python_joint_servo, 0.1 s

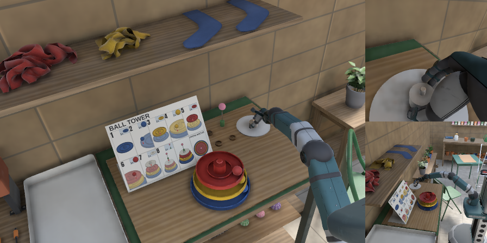R joints 21 52 60 20 48, 821 -250 35, 47 30 -83, 54 -84 0, 54, tips 15 12 124, 22 81 125, 4 81 125. Torso joints 484. Base. Camera -123 567 1050, 71 -32 -63, -47 -88 -9
arm.servo_j([0.362, 0.904, 1.046, 0.342, 0.842])
arm.gripper.move(0.054)
arm.move_thumb(0.015, 0.012, 0.124)
arm.move_index(0.022, 0.081, 0.125)
arm.move_middle(0.004, 0.081, 0.125)
torso.move(0.484)
base.move(0.000, 0.000, 0.000)

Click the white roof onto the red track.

arm.gripper.move(0.045)
arm.move_thumb(0.015, 0.017, 0.124)
arm.move_index(0.022, 0.076, 0.125)
arm.move_middle(0.004, 0.076, 0.125)
